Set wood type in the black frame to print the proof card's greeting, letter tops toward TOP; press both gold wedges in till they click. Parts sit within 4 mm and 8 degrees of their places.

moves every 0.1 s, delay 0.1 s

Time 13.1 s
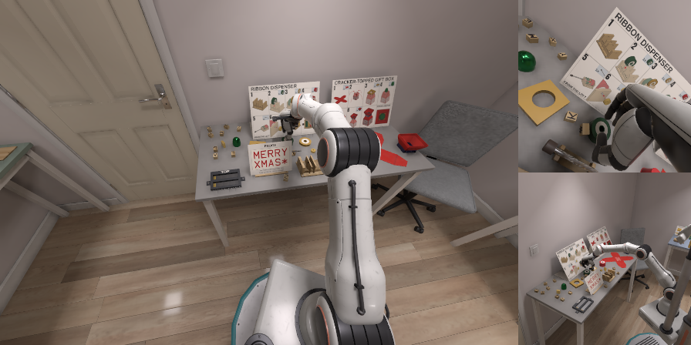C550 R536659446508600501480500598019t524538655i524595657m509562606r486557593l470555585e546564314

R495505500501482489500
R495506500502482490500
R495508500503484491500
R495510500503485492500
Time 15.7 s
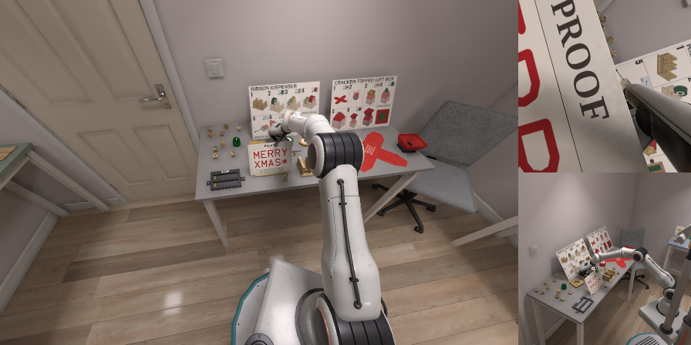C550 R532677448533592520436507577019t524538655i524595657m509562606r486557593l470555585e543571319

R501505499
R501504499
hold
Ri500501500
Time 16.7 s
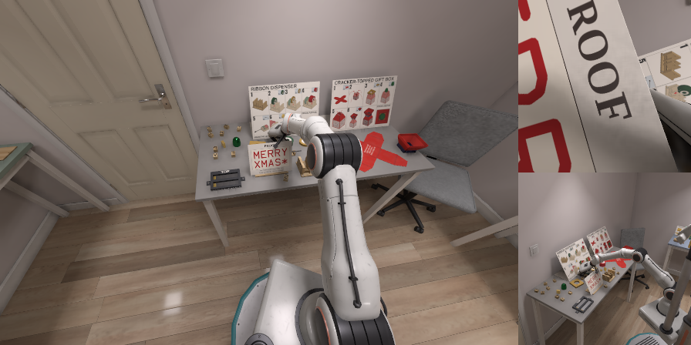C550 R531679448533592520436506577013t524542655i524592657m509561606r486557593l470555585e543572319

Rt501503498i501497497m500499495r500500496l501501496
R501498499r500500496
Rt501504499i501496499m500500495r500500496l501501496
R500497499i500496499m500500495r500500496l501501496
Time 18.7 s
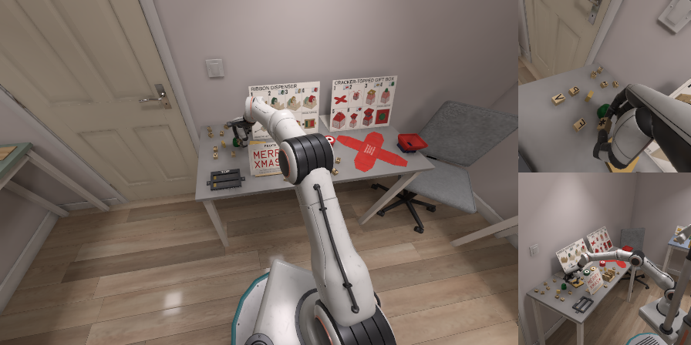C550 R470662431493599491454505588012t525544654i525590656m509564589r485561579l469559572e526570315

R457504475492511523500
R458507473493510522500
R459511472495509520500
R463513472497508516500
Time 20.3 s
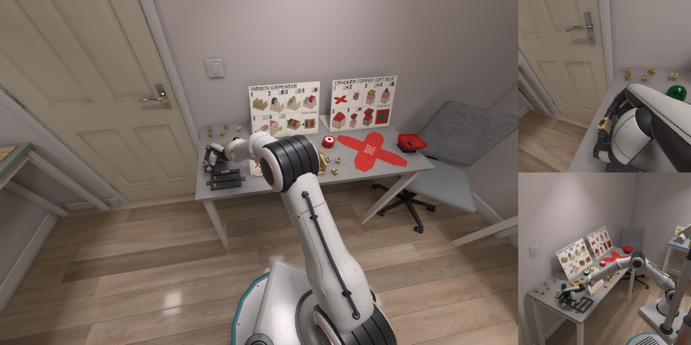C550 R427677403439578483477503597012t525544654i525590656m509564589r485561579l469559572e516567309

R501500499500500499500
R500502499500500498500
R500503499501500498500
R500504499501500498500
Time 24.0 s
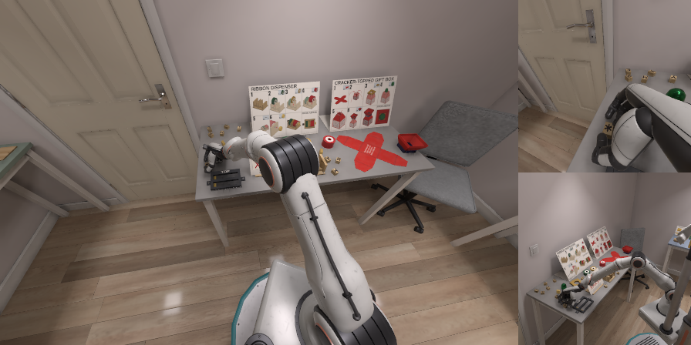C550 R427675403443580484477503597021t524537654i524597656m509561605r486557594l470555585e516565307

R497477500501500496500
R498480499501500494500
R500486498502500492500
R501491499503501490500
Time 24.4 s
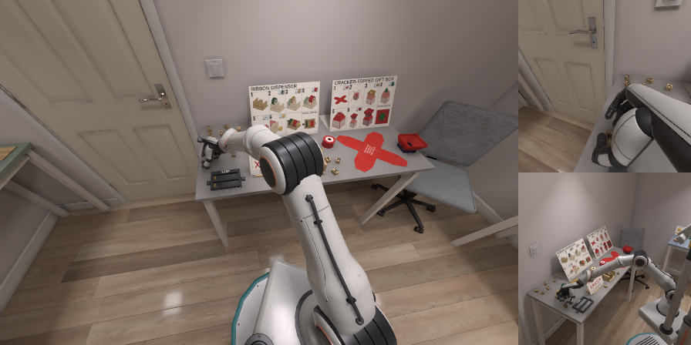C550 R426666404447583485478503597021t524537654i524597656m509561605r486557594l470555585e516561304

R502493499503501489500
R502495499503501489500
R503498499503501489500
R503499499503500489500
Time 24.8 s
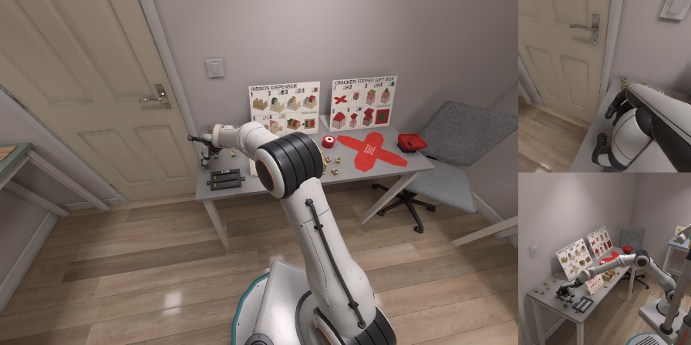C550 R427664404459591489479502598021t524537654i524597656m509561605r486557594l470555585e514559301

R502498498503500489500
R503499498504501487500
R503500499504502485500
R502500499504502484500
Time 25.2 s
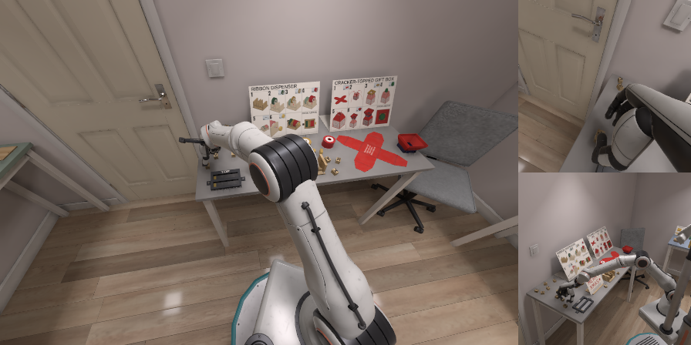C550 R429664404472596493480501598021t524537654i524597656m509561605r486557594l470555585e511559299

R502500499503501485500
R502500499503501488500
R501500499502501491500
R501500498501501494500
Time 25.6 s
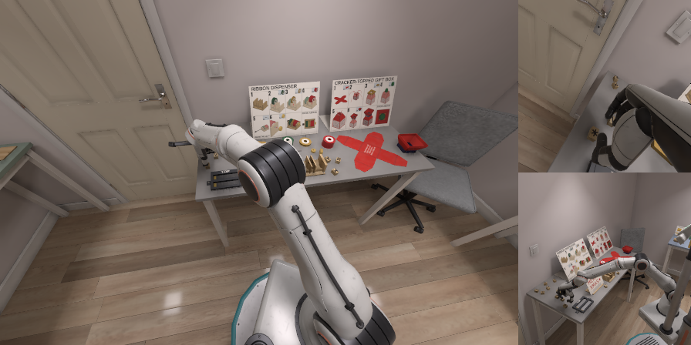C550 R431664405492600499482500598021t524537654i524597656m509561605r486557594l470555585e506562298

hold
hold
hold
R500492499t500501500i500499500
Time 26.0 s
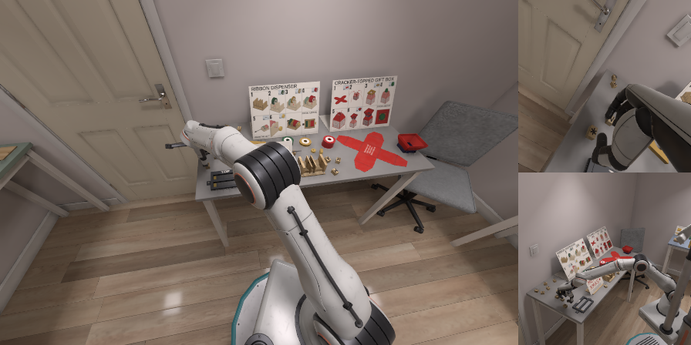C550 R431664405499600500483500599021t524537654i524597656m509561605r486557594l470555585e504563298

R500486499t500503499i500497499m500500498r500500498l500501498
R500491499500499500500t500501500i500499500m500500501r500499500l500501500
R499505499500498500500t500503499i500498499m500500499r500500499l500500499
R497520500500498499500t500500501i500500501m500500502r500500501l500500501
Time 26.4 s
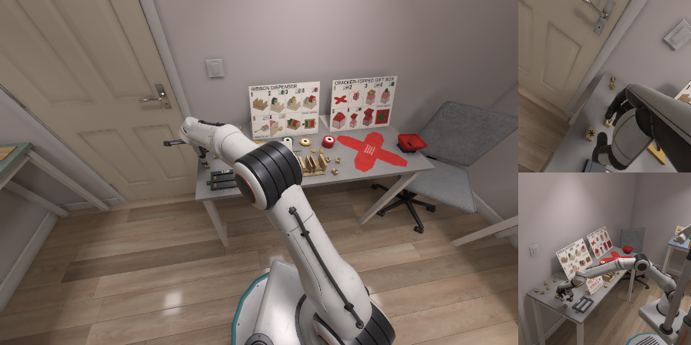C550 R431661405499600501483499598018t524539654i524595656m509561604r486557593l470556584e505562297

R495527500t500501500i500498500m500501500r500501500
R496526499500499500500t500502499i500496499m500500497r500501497l501500498
R499521499t500499500i500500501m500500501r500500501l501500500
R500515499i500501501m500500501
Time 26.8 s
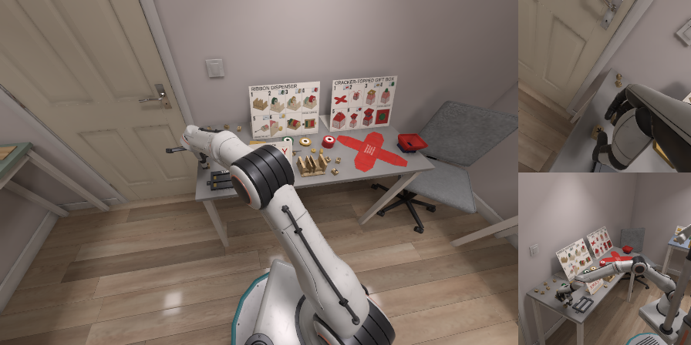C550 R429671405501600500480500598017t524540654i524593656m509562604r486557593l470556584e502567300

R500511499
hold
R501501499
hold
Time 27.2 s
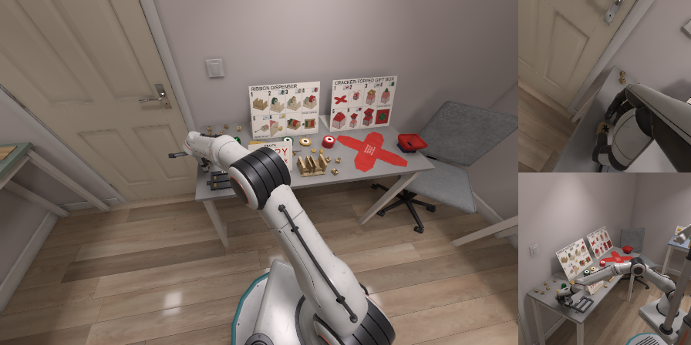C550 R429677405500600500480500598018t524538654i524594657m509562605r486557594l470556584e501569301

hold
Rt500504500i500497499
Rt500509500i501491499
Rt500502500i500498499
Rt500502499i500498499m500500498r500500498l500500499
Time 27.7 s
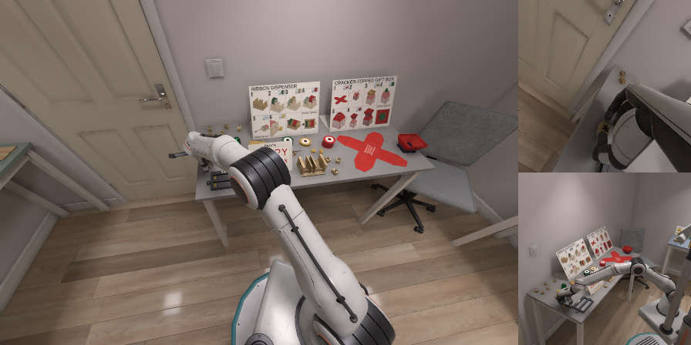C550 R429677405500600500480500598013t524542654i524591656m509562605r486557594l470556584e501569301

Rt500498500i500499500m499500500r500500499l500499500
Rt501501499i501495499m500500498r500500497l500500498
Rt501502499i501495499m500500495r500500496l501500496
Rt501504500i500500501m500500501r500500501l500500501
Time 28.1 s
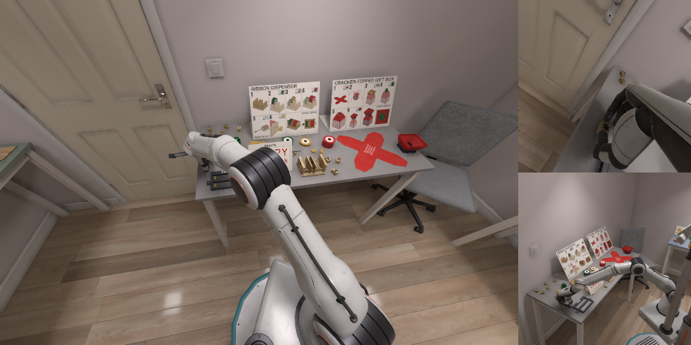C550 R429677405500600500480500598011t524542654i525589656m509562604r486557593l470555584e501569301

Rt500503500i500499500r500500502l500500502
Rt500505499i500497499m500501500r500501499l500501500
R501498499i501495497m500500495r500500496l501501496
R501491498t500506498i501494498r500500496
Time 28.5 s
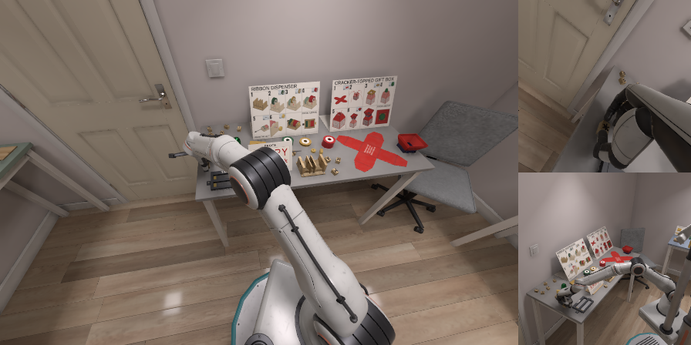C550 R429677405500600500480500598010t525544655i525589657m509561604r486557593l470555584e501569301

R503483496501500501500i501493497m500500496r500500496l501501497
R507479489503501502500t501507497m500500496r500500496l501501497
R512480481504502503500t501508497i501492497m500500496r500501496l500501497
R518482470506502504500m500500496r499501496l500501497
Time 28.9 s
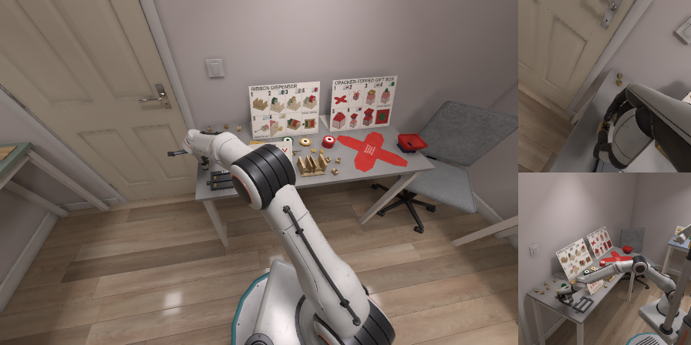C550 R430671403499600502481498598011t524543655i525588656m509562597r486557587l470557579e504564298

R524486463506502504500m500500496r499501496l500501497
R525490459505501504500m500500496r499501496l500501497
R523493461503501503500m500501496l500501497
R521496465502501502500
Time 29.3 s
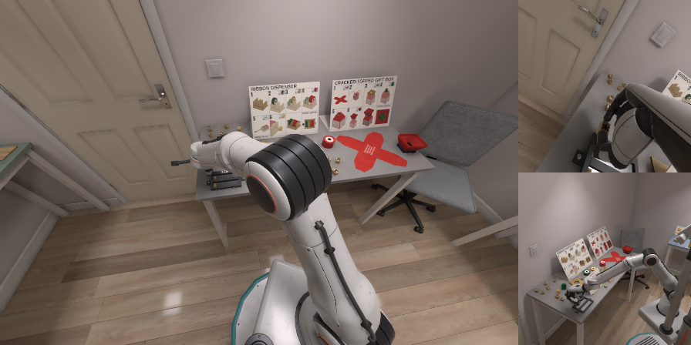C550 R439665389492599511484488598010t524543655i525588657m509562592r486558582l469559575e512548285

R518498470501501501500m500502498r500502498
R513503477
R509508484500500499500
R505511491
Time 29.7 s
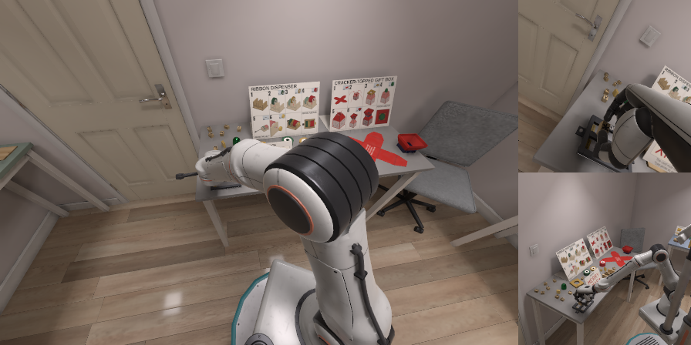C550 R446664377489598514485484598011t524543655i525588657m509564589r486560580l469559573e518541277

R502510496
R501506499
hold
hold
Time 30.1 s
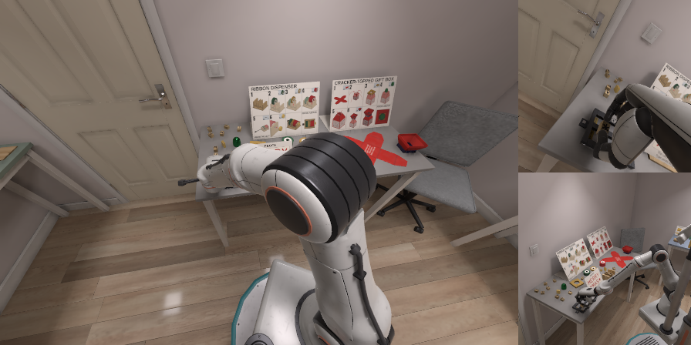C550 R447668374490599514485485598011t524543655i525588657m509564589r486560580l469559573e517542277

R501500500
R501502499
R501504498
R501504498
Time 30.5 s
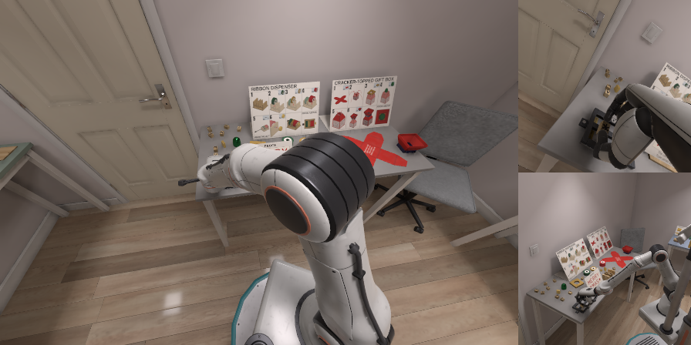C550 R447669374490599514485485598011t524543655i525588657m509564589r486560580l469559573e517542277

R501504498
R501504498
R501504497
R501503496
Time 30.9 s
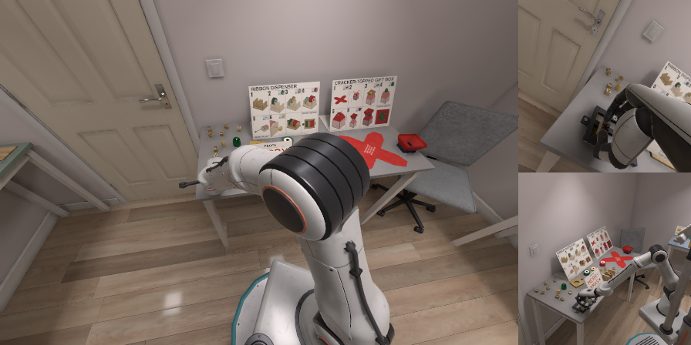C550 R448671374490599514485485598011t524543655i525588657m509564589r486560580l469559573e517543278

R502502496499500500500
R502502499495501499500
R501503502491500498500
R498504504489500498500
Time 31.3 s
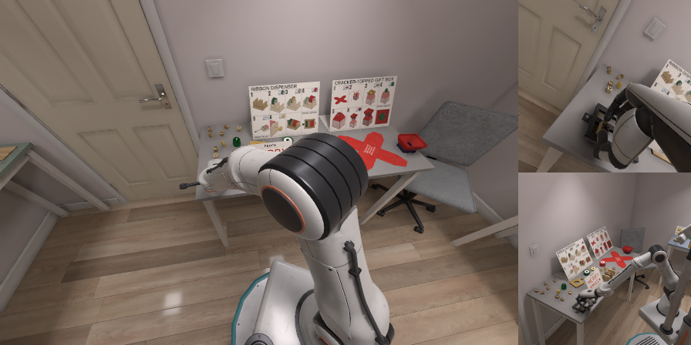C550 R448673373491599511486488598011t524543655i525588657m509564589r486560580l469559573e516543279

R496502503491500499500
R495500502
R497500500
R498501500
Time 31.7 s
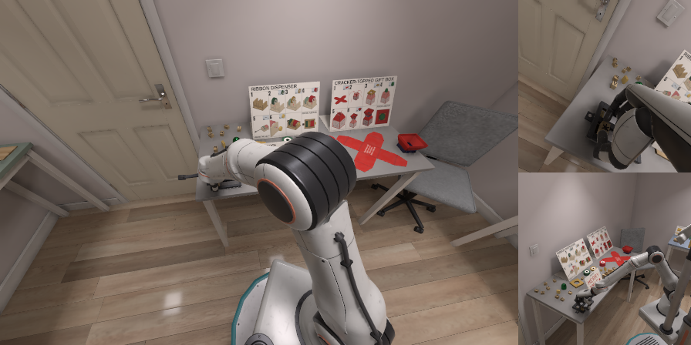C550 R446674373493600499485500599012t524543655i525588657m509564589r486560580l469559573e515545282

R500501500
hold
hold
R500499500t500506498i501496498r500501500
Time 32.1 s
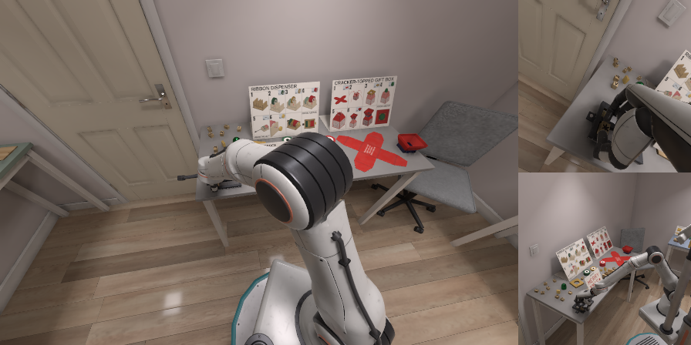C550 R446675373493600499485500599012t524543655i525588657m509564589r486560580l469559573e514545282

Rt500501500i500499500r500501500
Rt500499500i500501500r500499500
R500498500t500498500i499502500r500499500
R500496500t500497500i499503500
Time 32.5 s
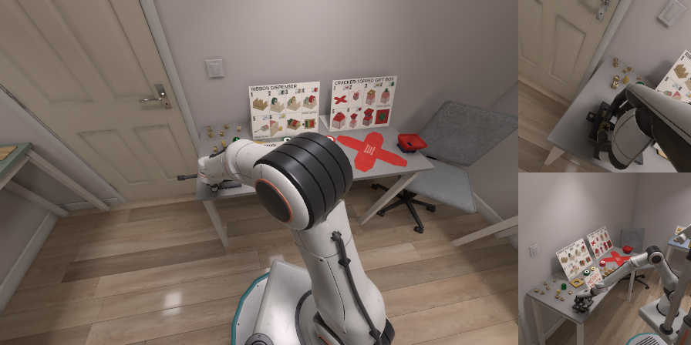C550 R446675373493600499485500599012t524542655i525588657m509564589r486560580l469559573e514545282

R501494499
R502488499500501500500t501500500i500502500m500498507r500500505l501497503
R503482499499503500500m500499508r500499505l501496505
R504480499500508500500m500499508r500498510l500499506
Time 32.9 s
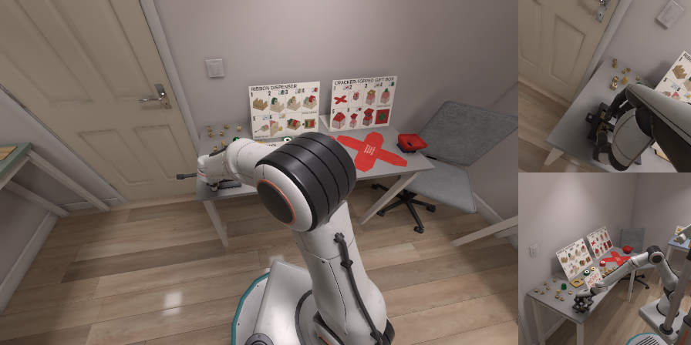C550 R446672373493600500486499599016t524540655i524591657m509563590r486559581l469559573e515544281

R507482498500513500500m500500509l500499504
R513485499500519499500m500499508r500499506
R519487500500524498500l501500502
R526490500499526498500m500500503r500500503l501500502
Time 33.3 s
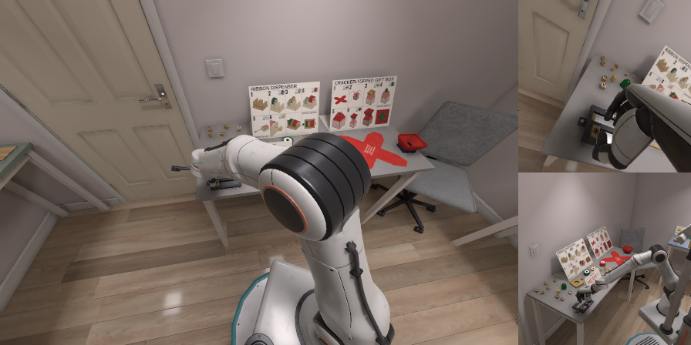C550 R449665373493600501505500600015t525541655i525591657m509562602r486557590l469556579e517542278

R532493501499527498500l501500502
R538497503499527498500l500500502
R543500505499527498500l500500503
R547502506499527498500
